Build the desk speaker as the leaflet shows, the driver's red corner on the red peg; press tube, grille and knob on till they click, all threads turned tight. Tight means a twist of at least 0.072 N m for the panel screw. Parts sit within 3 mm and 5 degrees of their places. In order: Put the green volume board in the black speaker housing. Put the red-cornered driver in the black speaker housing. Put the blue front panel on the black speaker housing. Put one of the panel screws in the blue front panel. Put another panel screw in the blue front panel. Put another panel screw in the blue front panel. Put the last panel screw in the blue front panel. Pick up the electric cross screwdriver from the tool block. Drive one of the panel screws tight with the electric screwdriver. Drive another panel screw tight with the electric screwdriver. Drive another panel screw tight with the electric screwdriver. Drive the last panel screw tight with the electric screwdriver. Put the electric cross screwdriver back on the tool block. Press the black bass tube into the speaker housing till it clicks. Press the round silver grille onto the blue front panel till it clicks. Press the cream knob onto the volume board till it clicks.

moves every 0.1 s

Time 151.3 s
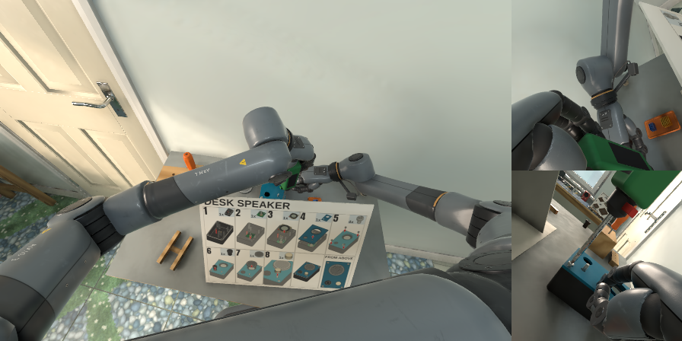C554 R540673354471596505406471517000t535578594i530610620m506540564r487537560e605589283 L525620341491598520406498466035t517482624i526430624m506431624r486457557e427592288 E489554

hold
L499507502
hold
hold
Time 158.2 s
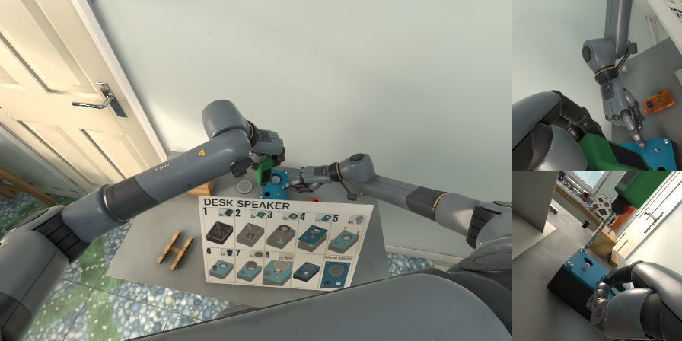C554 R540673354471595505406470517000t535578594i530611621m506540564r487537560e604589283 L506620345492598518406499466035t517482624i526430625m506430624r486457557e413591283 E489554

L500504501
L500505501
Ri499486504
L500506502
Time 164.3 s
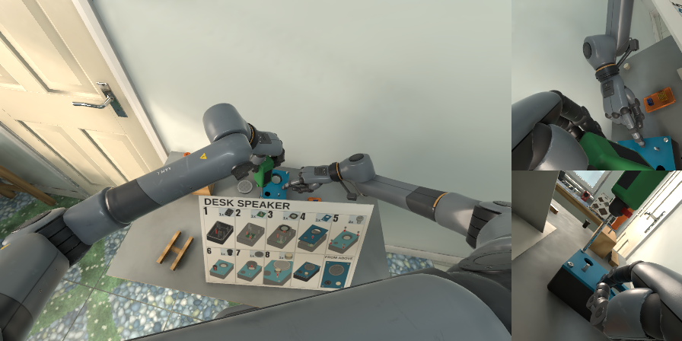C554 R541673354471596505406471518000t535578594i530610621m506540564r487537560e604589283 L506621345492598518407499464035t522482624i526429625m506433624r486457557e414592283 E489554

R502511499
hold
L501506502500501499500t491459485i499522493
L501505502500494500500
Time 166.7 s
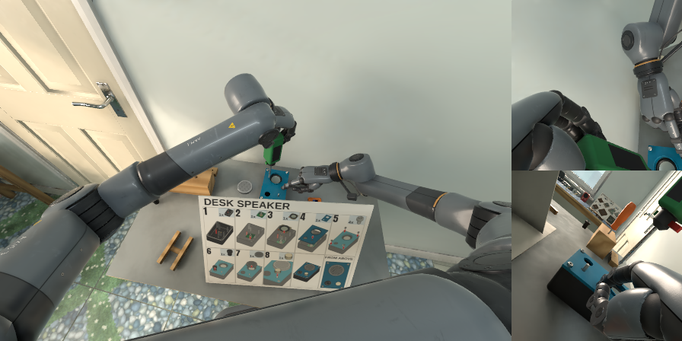C554 R540673354471595505406470517000t535578594i530610621m506540564r487537560e604589282 L516614362490598517412499452035t514482623i526431624m506430624r486457557e429586293 E489554

Ri499486504 L536500524501514499500
Ri499486504 L531503516501510499500
L523507511501506499500
L514509508t508458486
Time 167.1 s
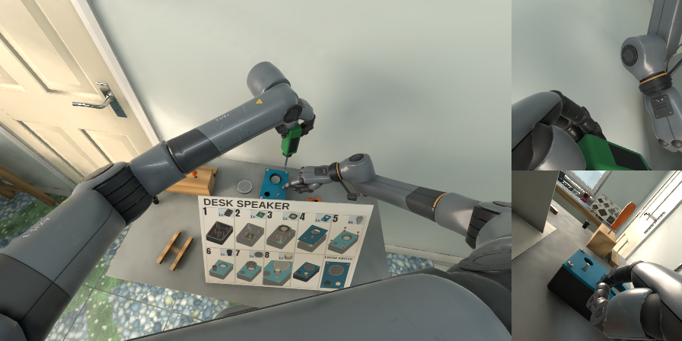C554 R540673354470595505406470517000t535578594i530611621m506540564r487537560e604589283 L529615369493598519406500467035t514483623i526431624m506430624r486457557e442580298 E489554

Ri499485504 L506506504
Ri499485504
Ri499485504
Ri499485504
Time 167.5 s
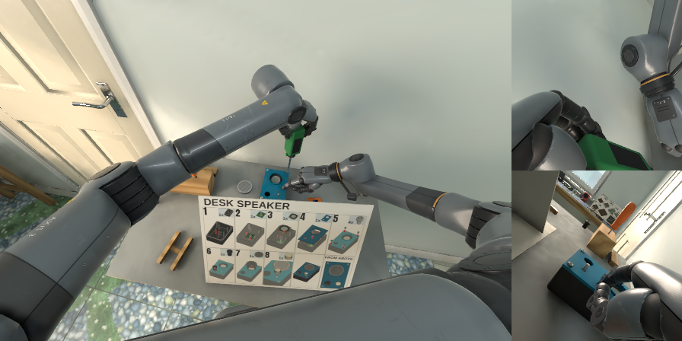C554 R540673354471595505406470517000t535578594i530610620m506540564r487537560e604589283 L531616370494598519406500467035t516483624i526430624m506431624r486457557e444580298 E489554

Ri499485504
Ri499485504
Ri499485504
Ri499485504 L500501502
Ri499485504
L500500501
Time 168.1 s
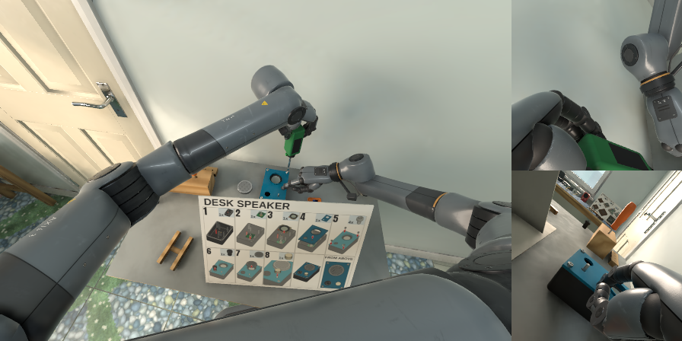C554 R540673354471595505406470517000t535578594i530610620m506540564r487537560e604589283 L531617370494598519406501467035t516482624i526430624m506431624r486457557e444580298 E489554

hold
hold
L500503503
Ri499485505 L501506504499499501500
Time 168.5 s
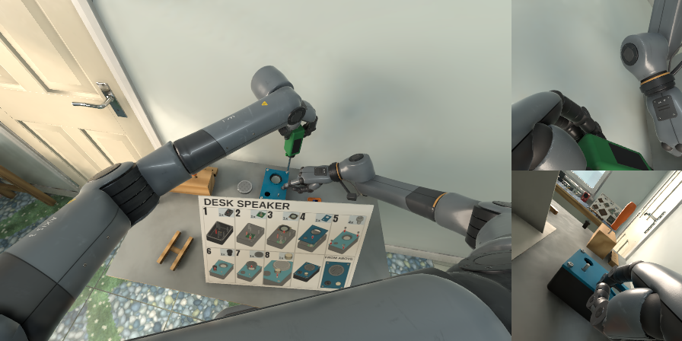C554 R540673354471595505406470517000t535578594i530610620m506540564r487537560e604589283 L531618371494598519406500467035t516482624i526430624m506431624r486457557e444580298 E489554

L502508503
L502507502499500501500
L500505502
hold
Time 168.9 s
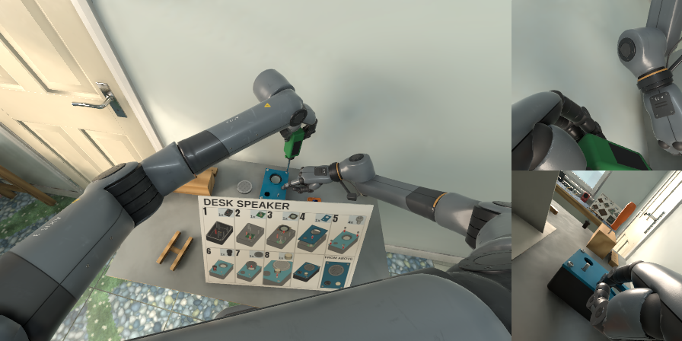C554 R540673354471595505406470517000t535578594i530611620m506540564r487537560e604589283 L531620371492598518406499466035t516482624i526430624m506431624r486457557e445580298 E489554

hold
Ri499484504
hold
Ri499484504 L500502501
L500505501
L500507501
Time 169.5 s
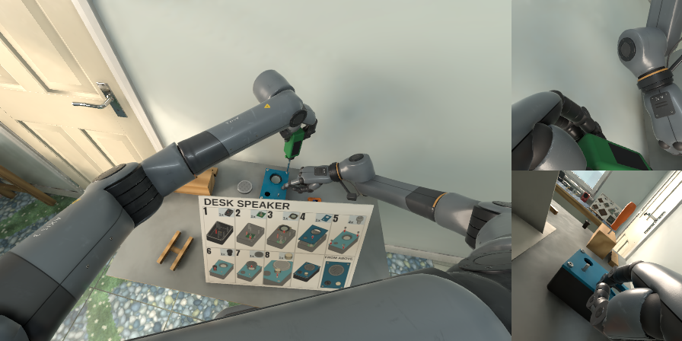C554 R540673354471595505406470517000t535578594i529610620m506540564r487537560e604589283 L532620371493598518406499466035t516482624i526430624m506431624r486457557e446580298 E489554

L500508501
hold
hold
hold
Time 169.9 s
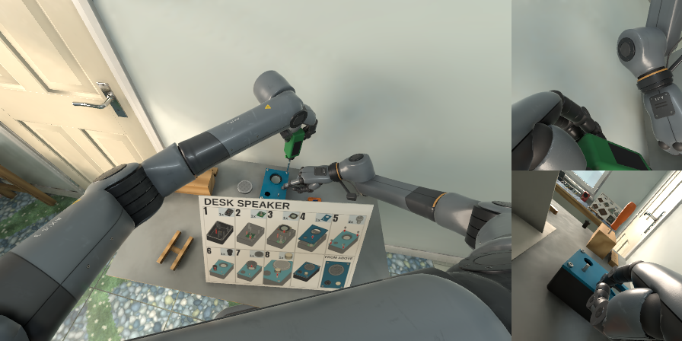C554 R540673354471595505406470518000t535578594i529610620m506540564r487537560e604589283 L532620371492598519406499466035t516482624i526430624m506431624r486457557e446581298 E489554

Ri499485505
hold
hold
Ri499485504 Lt507458486
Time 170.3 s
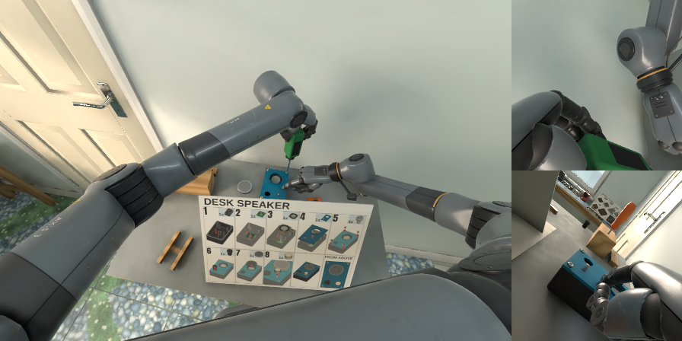C554 R540673354471595505406470518000t535578594i530610621m506540564r487537560e604589283 L532620371492598519406499466035t516482624i526430624m506431624r486457557e446580298 E489554

hold
L499508503
Ri499485504
hold
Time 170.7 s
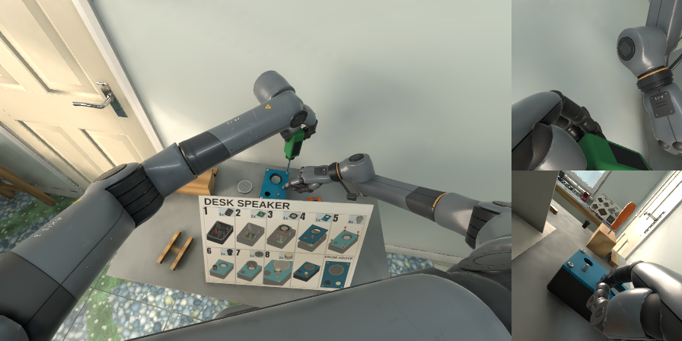C554 R540673354471595505406470518000t535578594i529610621m506540564r487537560e604589283 L532621371492598519406499466035t517483624i526430624m506431624r486457557e446580298 E489554

hold
L499507502
hold
Ri499486504
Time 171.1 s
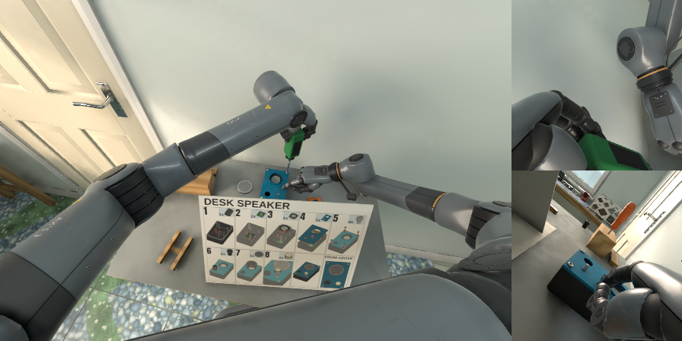C554 R540673354471595505406470518000t535578594i529610621m506540564r487537560e604589283 L532621371492598519406499466035t517483624i526430624m506431624r486457557e446580298 E489554

Ri499486504 L499508502
Ri499486504
Ri499486504
Ri499486504
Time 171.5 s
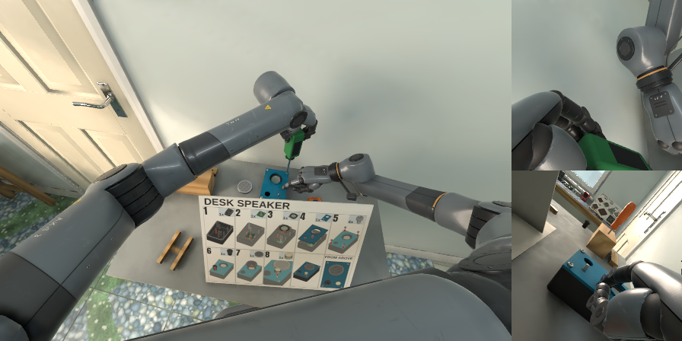C554 R540673354471595505406470518000t535578594i529610621m506540564r487537560e604589283 L532621371492598519406499466035t517483624i526430624m506431624r486457557e446581298 E489554

Ri499486504
Ri499486504
Ri499486504
Ri499486504
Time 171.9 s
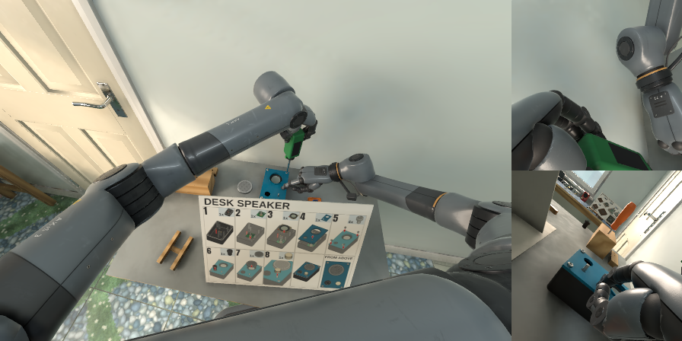C554 R540673354471595505406470518000t535578594i529610621m506540564r487537560e604589283 L532621371492598519406499466035t517483624i526430624m506431624r486457557e446581298 E489554

Ri499486504
hold
L500508502
hold
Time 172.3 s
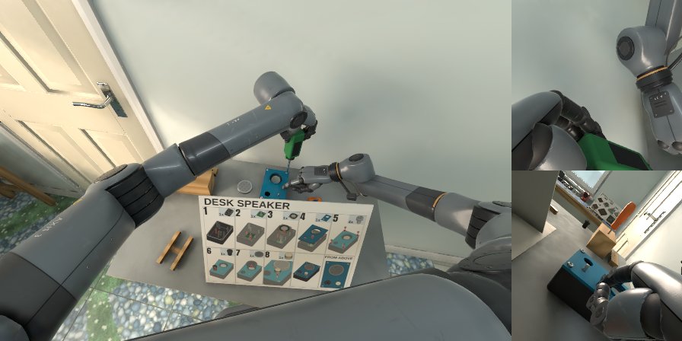C554 R540673354471595505406470518000t535578594i529610621m506540564r487537560e604589283 L532621371492598519406499466035t517483624i526430624m506431624r486457557e446581298 E489554

Ri499487504
hold
hold
hold
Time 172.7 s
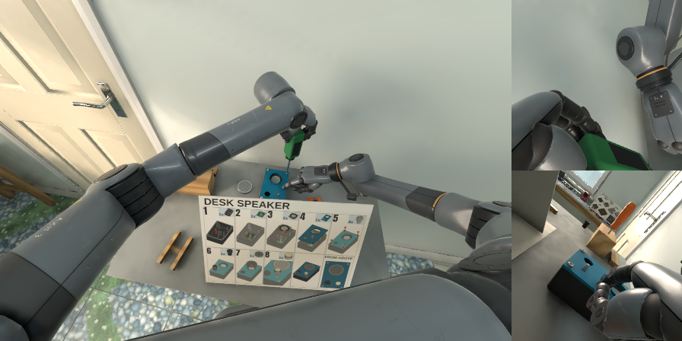C554 R540673354471595505406470518000t535578594i530610621m506540564r487537560e604589283 L532621371492598519406499466035t517483624i526430624m506431624r486457557e446581298 E489554

hold
hold
L499508502
hold
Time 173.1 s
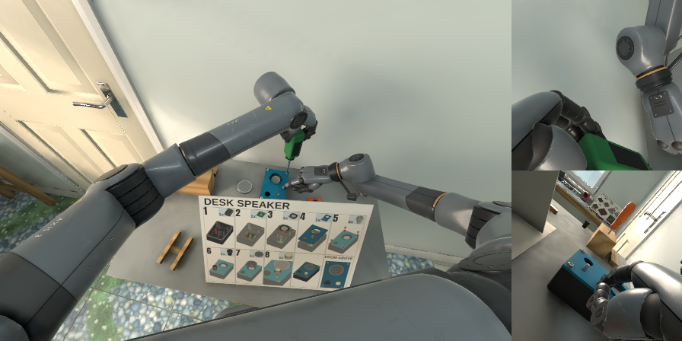C554 R540673354471595505406470518000t535578594i530610621m506540564r487537560e604589283 L532621371492598519406499466035t517483624i526430624m506431624r486457557e446581298 E489554

Ri499486503
hold
Li499521493m500516493
Ri499485504 Lt499458485m500515494
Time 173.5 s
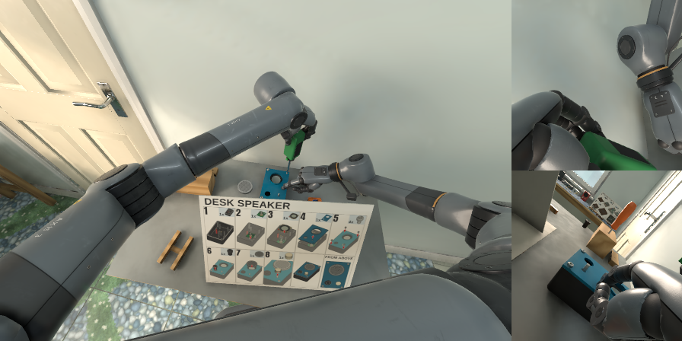C554 R541673354471596505406471518000t535578594i529609620m506540564r487537560e604589283 L532621371492598518406499465034t527482624i526429625m506434623r486457557e446581298 E489554

Ri499487504 Lt494459486m500513495
Ri499487504 L501508502
Lt492459486i499523493
Ri499486505
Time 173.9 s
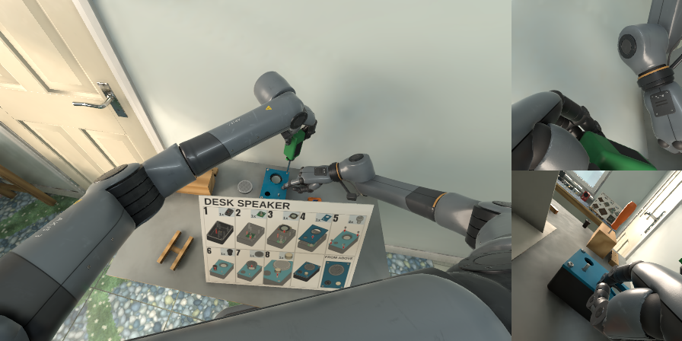C554 R540673354471596505406471518000t535578594i530610620m506540564r487537560e604589283 L531621371491598518407498464034t526482624i526428625m506434624r486457557e446581298 E489554

Lt491459486i499523493
Ri499485505
hold
L501507502t492459486i499523493
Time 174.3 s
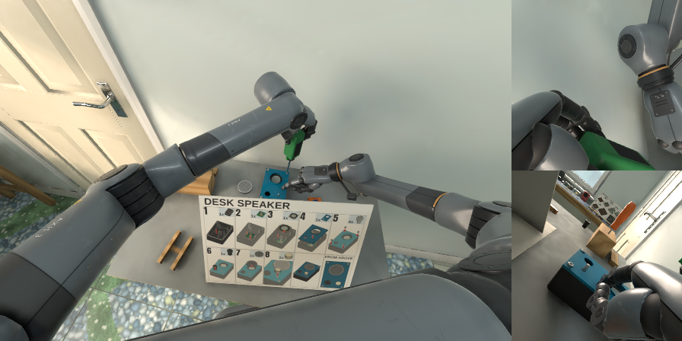C554 R541673354471596505406470518000t535578594i530610621m506540564r487537560e604589283 L532621371492598518407499464035t523482624i526428625m506433624r486457557e446581298 E489554

hold
L501507502500498500500
L501506503500491500500t493459485i499523493m500515493
L501506503500487500500
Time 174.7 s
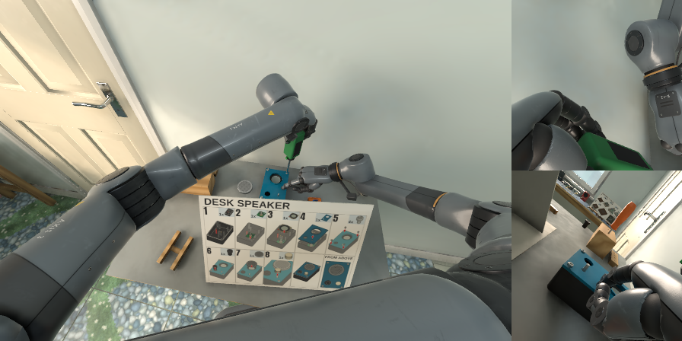C554 R540673354471595505406470518000t535578594i530610621m506540564r487537560e604589283 L532621372490598518411499454035t517481624i526429625m506430624r486457557e446582297 E489554

L500505503500486500500
Ri499485504 L500504503499485500500t499461486i499522493m500519492
Ri499485504 L500503503499485500500
Ri499485504 L499503502499489501500
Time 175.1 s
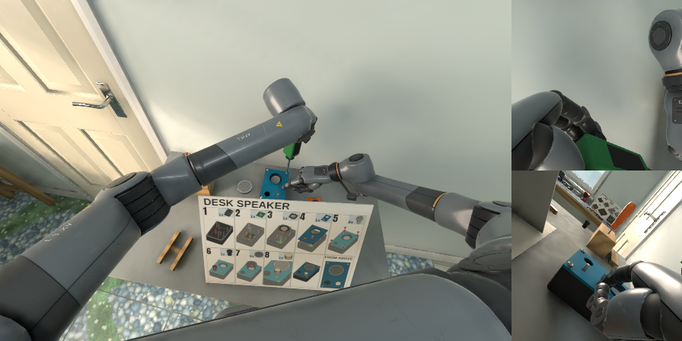C554 R540673354471595505406470517000t535578594i530610620m506540564r487537560e604589283 L532621372488598515423500436035t510481623i526431624m506429624r486457557e448584296 E489554

Ri499485504 Lt507461487i499520494
Ri499485504 L499502501
Ri499485504 Lt509460487
Ri499485504
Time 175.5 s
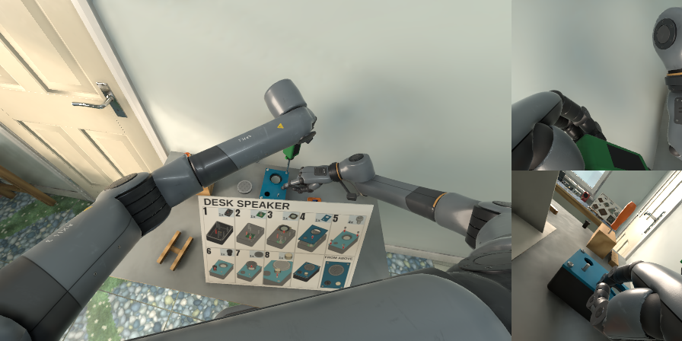C554 R540673354471595505406470517000t535578594i530610620m506540564r487537560e604589283 L531621372487598515424500435035t511482623i526431624m506429624r486457557e448584295 E489554

L500501502
L500500502t509460486i499519494
L500498502
L500495501
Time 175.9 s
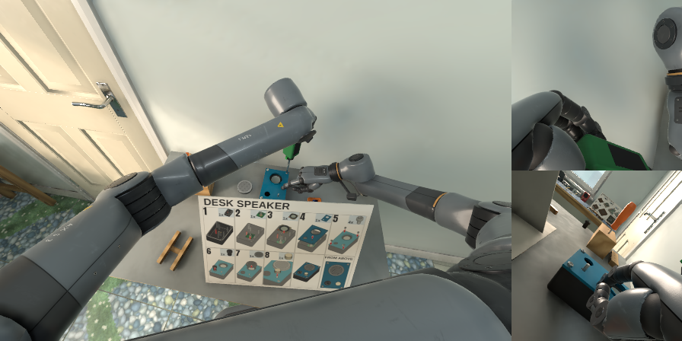C554 R540673354471595505406470517000t535578594i530610620m506540564r487537560e604589283 L531621372487598514424499435035t513482623i526431624m506430624r486457557e448584295 E489554

Ri499485505 L494487502
L485479503
Ri499484505 L470480506500497501500e476494504
Ri499484505 L456488509500493501500t508459486i499520494m500519493e464492503
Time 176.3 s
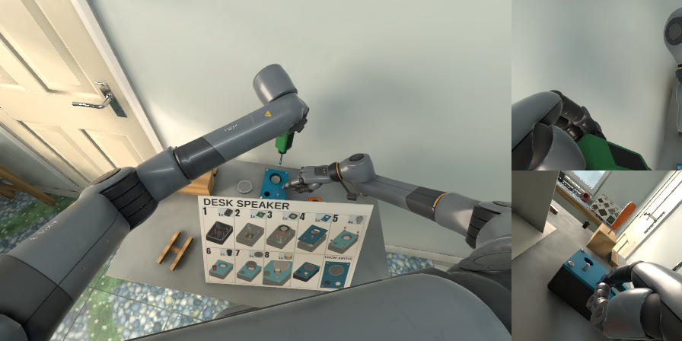C554 R540673354470595505406470517000t535578594i530611620m506540564r487537560e604589283 L522614373485598514426499432035t513482623i526431624m506430624r486457557e443582297 E489554

L448495510499489500500e461497498
L446497510499487500500e469506492
Ri499484504 L447498509499486500500
L447498510500485500500
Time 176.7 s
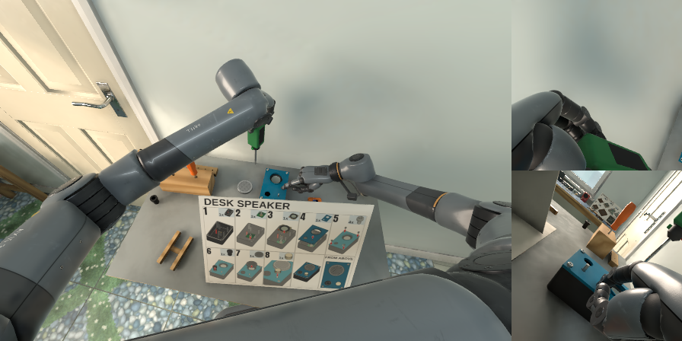C554 R540673354470595505406470517000t535578594i529610621m506540564r487537560e604589283 L499612377484598511441499419035t515482624i526430624m506430624r486457557e429584294 E489554

L447498510500485500500
L446498510500485501500
L446499510499485501500
Ri499485504 L447498510499486500500
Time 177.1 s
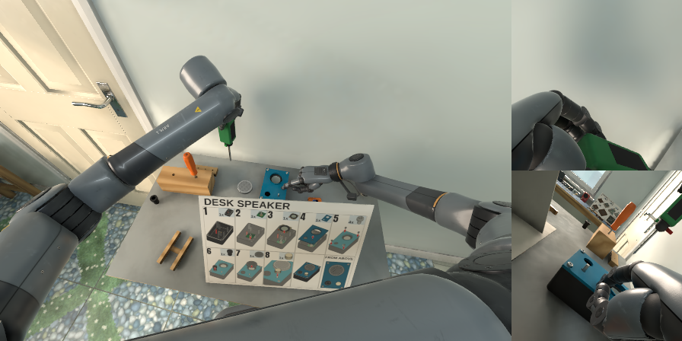C554 R540673354471595505406470517000t535578594i529610621m506540564r487537560e604589283 L476611380482598506460499408035t515482624i526430624m506430624r486457557e418585290 E489554

Ri499485504 L447498509500486500500
Ri499485504 L447498507500485501500t508459485
Ri499485504 L446499501500485501500
Ri499485504 L447498495500486500500
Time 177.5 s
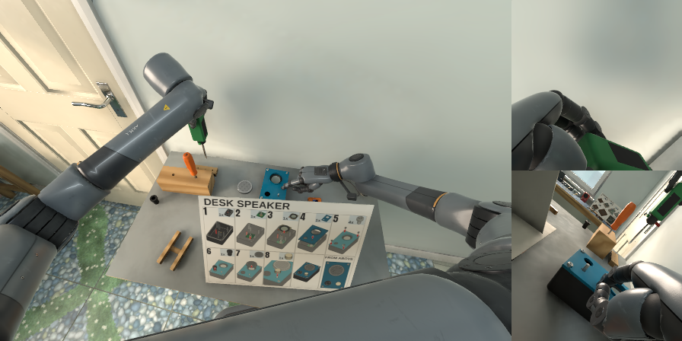C554 R540673353470595505406470517000t535578594i530610620m506540564r487537560e604589282 L452611382481598503481499402035t518482624i526430625m506431624r486457557e410586285 E489554

L449498487500486500500e474501480
L452498481499486501500
L457499478499489501500
L464500479499494500500
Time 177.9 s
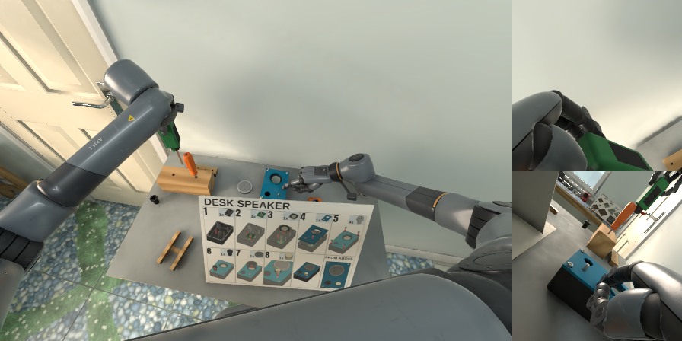C554 R540673354471595505406470517000t535578594i530610620m506540564r487537560e604589283 L432610373481598500498499400035t518482624i526430625m506431624r486457557e399587275 E489554

Ri499485505 L472504484499497500500t504459485
Ri499485505 L481508490
Ri499485505 L490508495
Ri499485504
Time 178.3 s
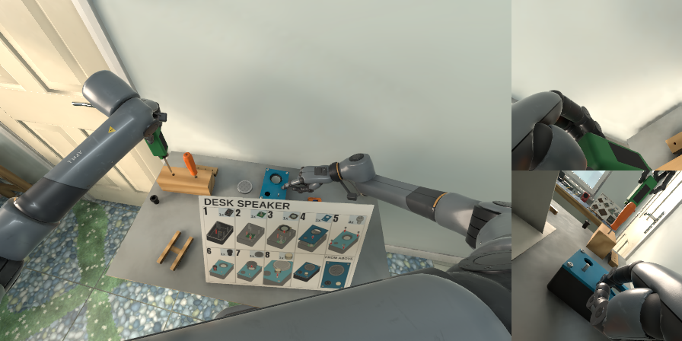C554 R540673354471595505406470517000t535578594i530610621m506540564r487537560e604589283 L425613369481598499500499400035t518482624i526430625m506431624r486457557e394588268 E489554

hold
hold
Ri499485504 L501507501
Ri499485504 L501514501501500500500
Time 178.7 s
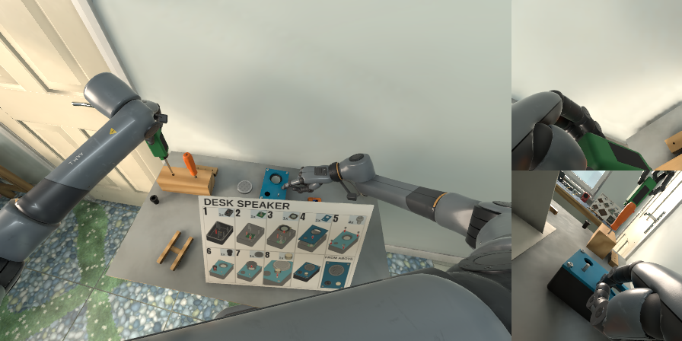C554 R540673354471595505406470517000t535578594i530610621m506540564r487537560e604589283 L425615369481598499500499400035t518482624i526430625m506431624r486457557e394589268 E489554

Ri499485504 L501521501
Ri499485504 L501523501
Ri499485504 L500524501
Ri499485504 L500523501
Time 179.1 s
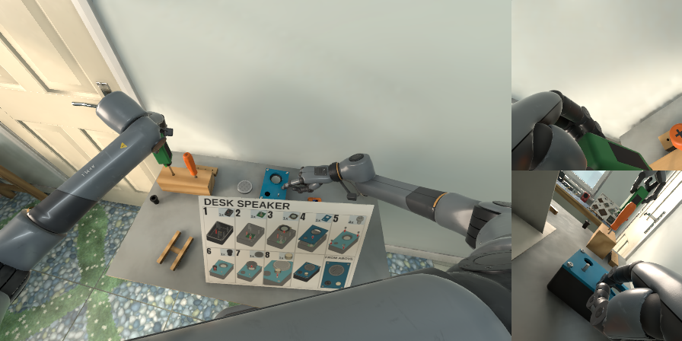C554 R540673354471595505406470517000t535578594i530610620m506540564r487537560e604589283 L425624369481598499500499400035t518482624i526430625m506431624r486457557e395592265 E489554

Ri499485504 L501521501
L500517502
L501513501
L501508501t503459486i499521493
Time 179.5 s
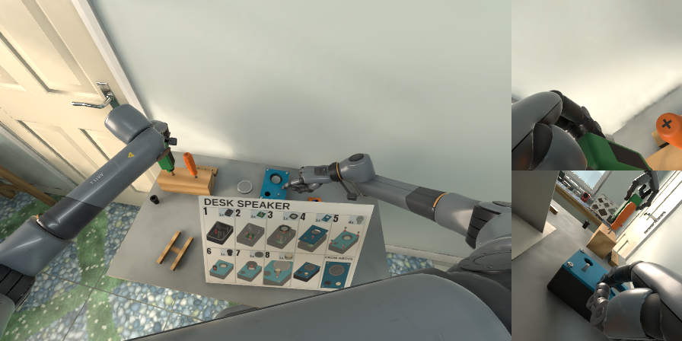C554 R540673354471595505406470517000t535578594i530610620m506540564r487537560e604589283 L425631369481598499500499400035t518482624i526430625m506431624r486457557e396594264 E489554

L501504501
Ri499486505
Ri499486505
Ri499485505
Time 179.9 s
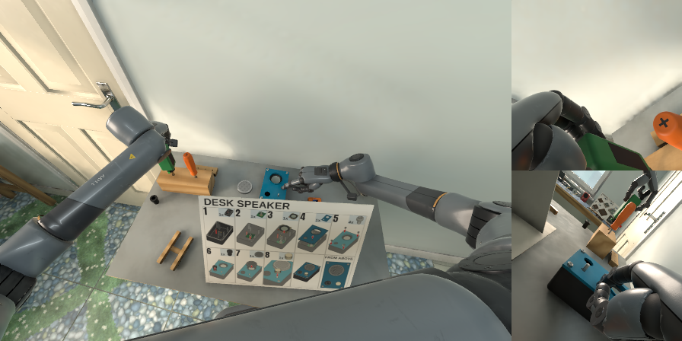C554 R540673354471595505406470517000t535578594i530611621m506540564r487537560e604589283 L425632369481598500500500400035t516482624i526430624m506430624r486457557e396595263 E489554

Ri499486504 L500500502
Ri499485504
Ri499485504 Lt502478495i500511497m500510497
Ri499485504 Lt501500500i500501500m500501500
Ri499485504 Lt500501500i500499500m500499500
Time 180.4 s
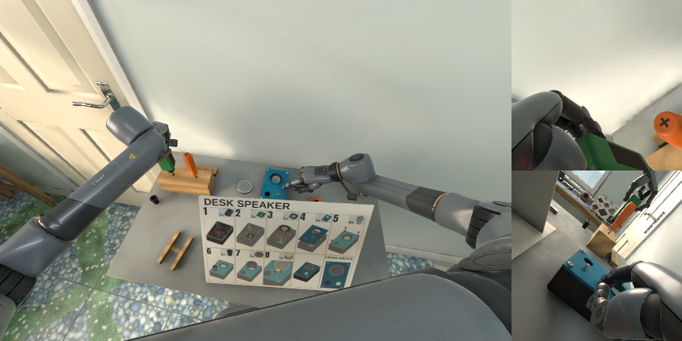C554 R540673354471595505406470517000t535578594i530610621m506540564r487537560e604589283 L425632369481598500500500400037t516483624i526429625m506430625r486457557e396595264 E489554

Ri499485504 Lt500501500i500498500m500498500
Ri499485504 Lt500500499i500498500m500498500
Ri499485504 Lt500501500i500498500m500498500
Ri499485504 Lt500506500i501492500m500493500r500501504
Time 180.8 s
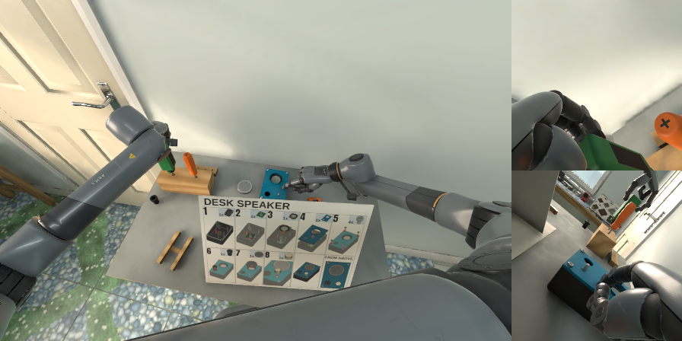C554 R540673354471595505406470517000t535578594i530610620m506540564r487537560e604589283 L425631369481598500500500400042t516485623i526427625m506427625r486457557e396595264 E489554

Ri499485504 Lt500507500i501489500m500489500r500501505
Ri499485504 Lt500504500i501493500m500492500r500501505
Ri499485504 Lt500501500r500501505
Lt500499500r500501504
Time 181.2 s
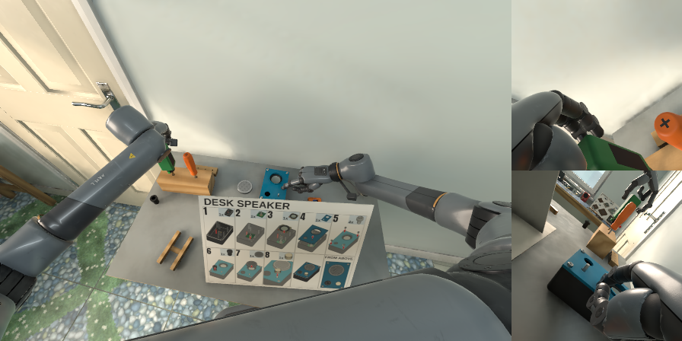C554 R540673354471595505406470517000t535578594i530610620m506540564r487537560e604589283 L425631369481598500500500400057t516491624i527417625m506417625r487459563e396595264 E489554

Lr500501504
R502508499i499486505 L500497501
R500504499i499486505 L500490501
R499497499 L500480502
